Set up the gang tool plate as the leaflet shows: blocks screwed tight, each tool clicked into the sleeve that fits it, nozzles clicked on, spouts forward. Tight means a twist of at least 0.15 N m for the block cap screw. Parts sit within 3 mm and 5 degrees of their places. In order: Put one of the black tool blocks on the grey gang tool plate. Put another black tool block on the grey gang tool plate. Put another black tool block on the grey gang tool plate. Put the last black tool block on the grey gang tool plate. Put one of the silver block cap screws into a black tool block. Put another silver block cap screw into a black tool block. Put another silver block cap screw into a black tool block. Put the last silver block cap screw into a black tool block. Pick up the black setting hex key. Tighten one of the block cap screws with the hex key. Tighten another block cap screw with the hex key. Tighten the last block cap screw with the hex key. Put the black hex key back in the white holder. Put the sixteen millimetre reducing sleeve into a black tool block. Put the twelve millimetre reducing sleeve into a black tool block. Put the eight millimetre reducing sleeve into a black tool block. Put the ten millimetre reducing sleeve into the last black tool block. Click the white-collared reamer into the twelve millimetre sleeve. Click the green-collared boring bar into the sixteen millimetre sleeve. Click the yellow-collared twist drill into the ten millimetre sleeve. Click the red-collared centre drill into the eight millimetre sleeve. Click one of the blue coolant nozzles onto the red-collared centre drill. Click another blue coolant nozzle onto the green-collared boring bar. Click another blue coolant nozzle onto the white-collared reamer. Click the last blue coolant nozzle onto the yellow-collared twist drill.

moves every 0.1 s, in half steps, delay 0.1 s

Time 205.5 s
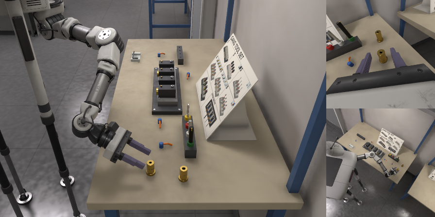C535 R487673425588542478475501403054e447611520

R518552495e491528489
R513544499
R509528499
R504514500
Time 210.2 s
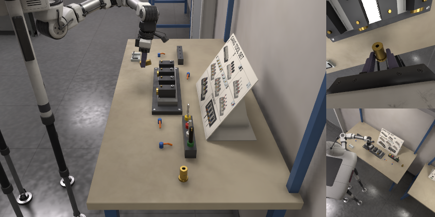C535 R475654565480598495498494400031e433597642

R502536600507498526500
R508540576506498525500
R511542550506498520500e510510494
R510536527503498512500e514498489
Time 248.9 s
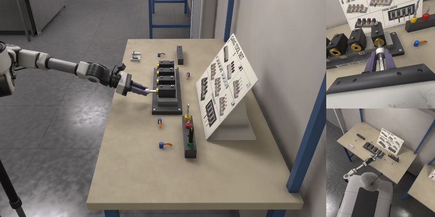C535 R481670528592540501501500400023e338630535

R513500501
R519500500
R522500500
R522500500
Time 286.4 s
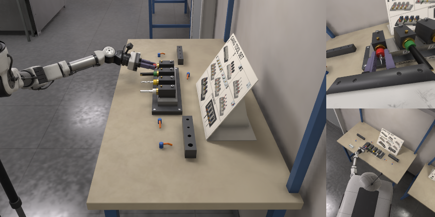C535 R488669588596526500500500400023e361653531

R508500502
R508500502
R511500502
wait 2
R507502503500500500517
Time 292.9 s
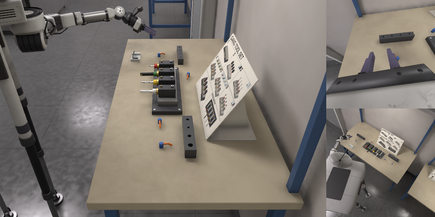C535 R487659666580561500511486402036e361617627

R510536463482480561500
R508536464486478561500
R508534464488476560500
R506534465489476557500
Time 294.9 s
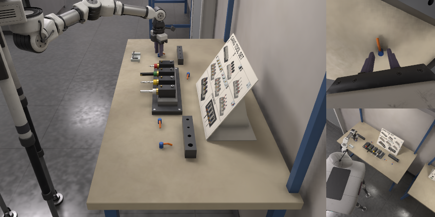C535 R491683651500600500555500417036e411606615

R500508500500500500500
hold
hold
R500500500500500500464
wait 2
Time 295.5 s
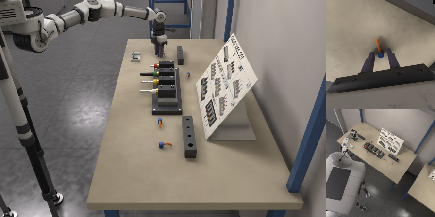C535 R491684651500600500555500417036e411607615

hold
hold
hold
hold
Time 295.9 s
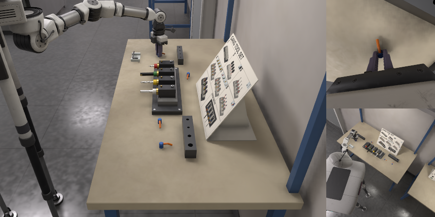C535 R491684651500600500555500417015e411607615

hold
R500486500
R500470500500504500500
R501464497500522500500
R501466490500540500500
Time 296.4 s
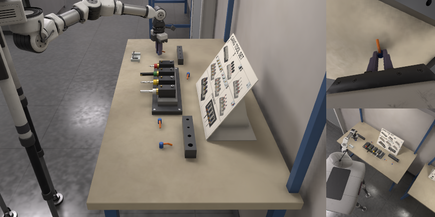C535 R492679651500600500549500413015e410604615

R501468483498554501500
R501468476498564501500
R503468467500568500500
R502470463500566500500
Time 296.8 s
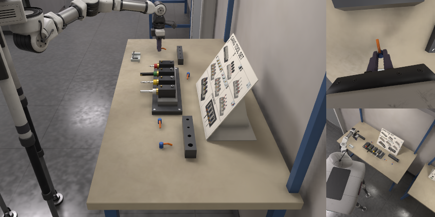C535 R492672646500600500505500400015e408600616

R502474463498566501500
R502476463498566501500
R503478460498566501500
R502480458497568499500
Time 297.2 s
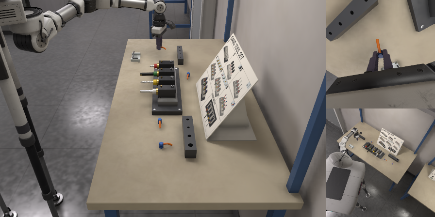C535 R492666637499600500456500410015e406596616

R502480458499568498500
R503480460500566500500
R502482458498566501500
R504484457498566501500
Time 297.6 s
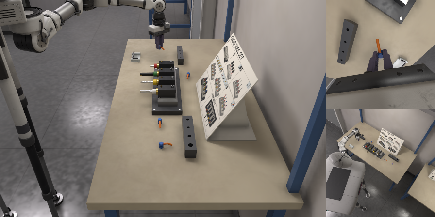C535 R493662628500600500417500444015e404594617

R502486458500566500500
R504486457500568500500
R503486456498568501500
R503486456498566501500
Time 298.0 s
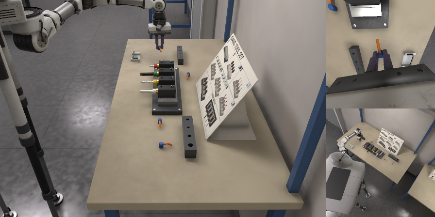C535 R493659619500600500400500492015e403593617

R504488457500566500500
R504488457500566500500
R503488456498566501500
R503490456498566501500
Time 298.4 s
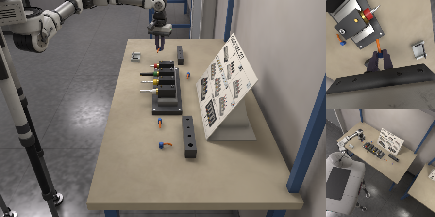C535 R494656609500600500409500541015e404592616

R504492455498568501500
R503494456500568500500
R503496456500566500500
R503498456500566500500
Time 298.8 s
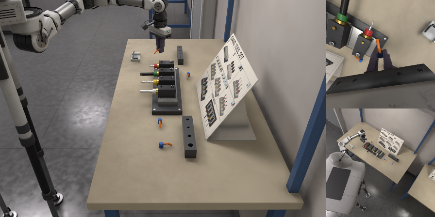C535 R494654599500600500441500581015e406593615

R503500456498564501500
R502504458498560501500
R503510467500550500500
R502512477500540500500
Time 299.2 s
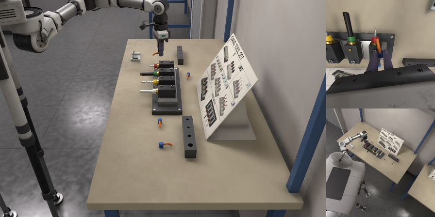C535 R495656590500600500482500598015e408594615

R500512488500528500500
R501510497500516500500
R500506500500508500500
hold
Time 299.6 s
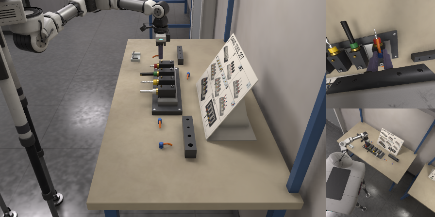C535 R495658589499600500497500600015e409596614

hold
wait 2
R504502495499500498500
R507504488
R505504490501502497500
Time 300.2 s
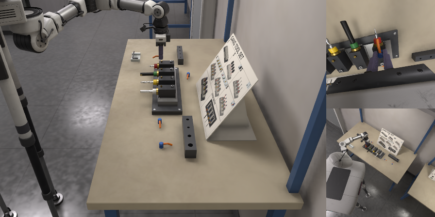C535 R496658588500600500497500600015e409596614

hold
hold
R501502502
R503506501
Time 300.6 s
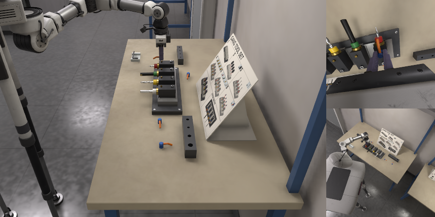C535 R496658587501600500498500600015e409596614

R502508499
R502508499
R500508500
R498508501
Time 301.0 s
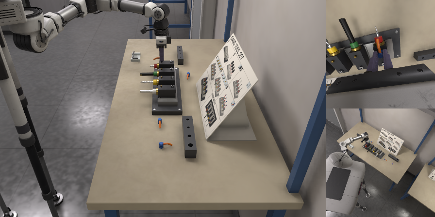C535 R496660587501600500498500600015e410597614

R498510501
hold
hold
R500514500
R500518500
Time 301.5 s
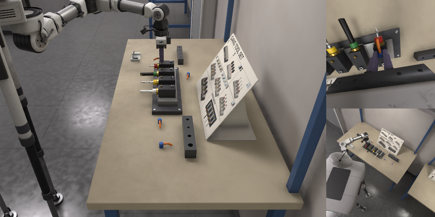C535 R496660587502600500498500600015e409597614

R500518500
R500520500
hold
hold
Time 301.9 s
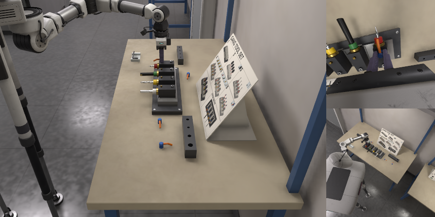C535 R496661587502600500498500600015e410598614

R500506500
R500498500
hold
hold
R500498500500500500517
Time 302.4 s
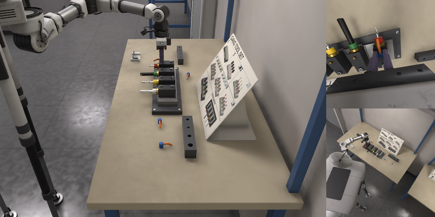C535 R496661587501600500498500600015e410598614

hold
hold
hold
hold
hold
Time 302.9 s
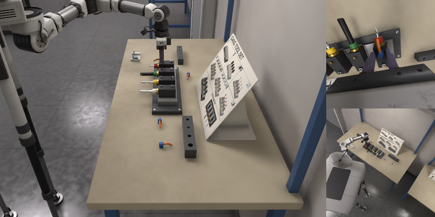C535 R496661587501600500498500600032e410598614

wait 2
R500486500
R501472502500498500504
R504458502500488500500
R513454501500478500500
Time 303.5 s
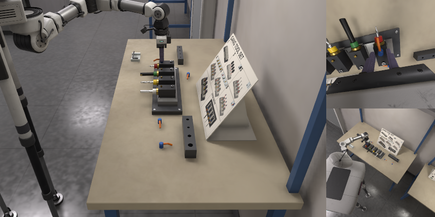C535 R496657587501600500496500600032e410595614

R537462505500462500500
R560476509500446500500
R574494508498440501500
R576510508500438500500
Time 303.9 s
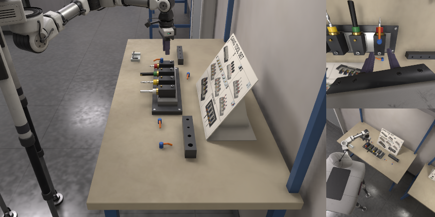C535 R506650588501600500464500593036e419593607

R575526509500438500500
R570538510500438500500
R564550507502436499500
R554560506502438499500
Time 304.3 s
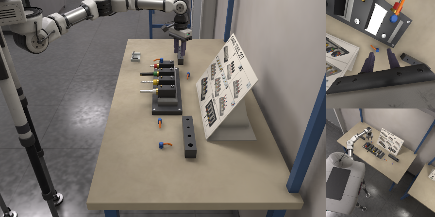C535 R522656590500600499426500567036e433599595

R541566505502442499500
R528566503502444499500
R515558502502454499500
R508546502502464499500
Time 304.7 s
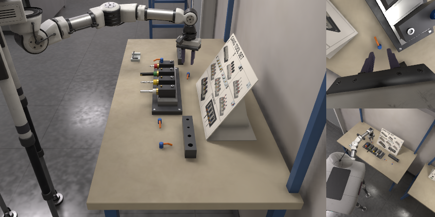C535 R530669591500600500404500529036e440607588

R504532502500476500500
R503520501499486498500
hold
R500502500
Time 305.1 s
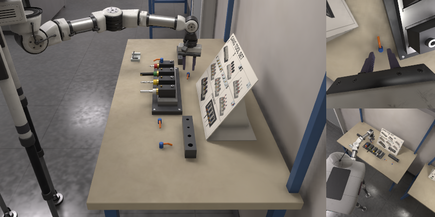C535 R531676591500600500401500513036e440609587

R500500500500500500500
hold
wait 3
R499500498
hold
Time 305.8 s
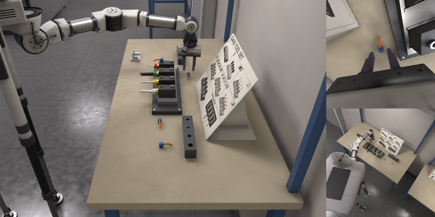C535 R530676591500600500401500513036e440609587

hold
hold
R499508503500504500500
R499518503501508502500
R499530503501506502500
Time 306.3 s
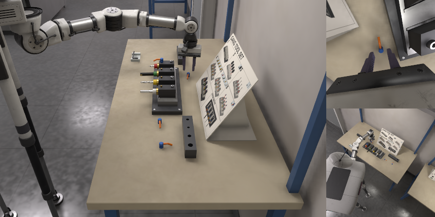C535 R530677591500600500401500515036e440610587

R500536500500504500500
R500528500
R501516502
hold
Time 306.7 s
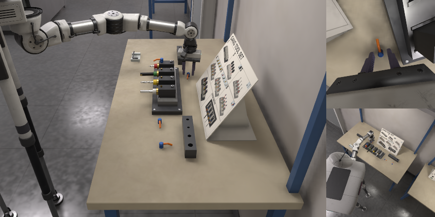C535 R530683591500600500402500518036e441613586

R500502500
R500500500500500500464
hold
hold
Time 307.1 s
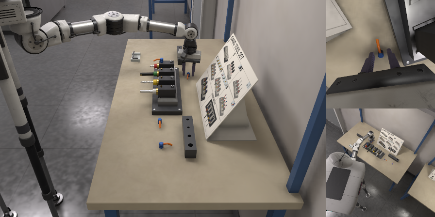C535 R530684592500600500402500518031e441614586

hold
hold
hold
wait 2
R500486500
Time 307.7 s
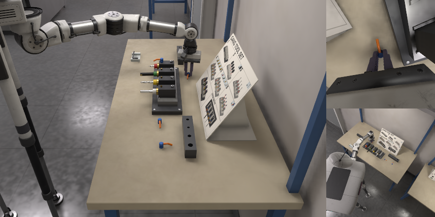C535 R530684592500600500402500518015e441614586

R499468498500504500500
R495444496500524500500
R488428493500544500500
R476420485500558500500
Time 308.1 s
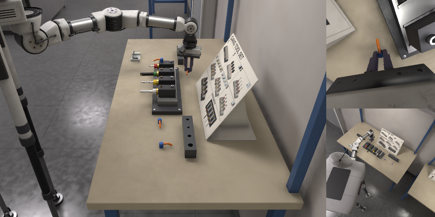C535 R529673591500600500406500535015e439607589

R462420474498564501500
R449428464499564503500e456444540
R439440456499564503500
R432456449499566503500
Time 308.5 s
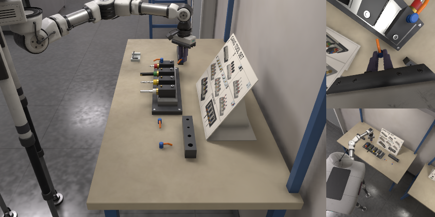C535 R519657583500600501433500575015e430596598

R428468446498566501500
R426482447498562501500
R429494448499558503500
R442506457499550503500
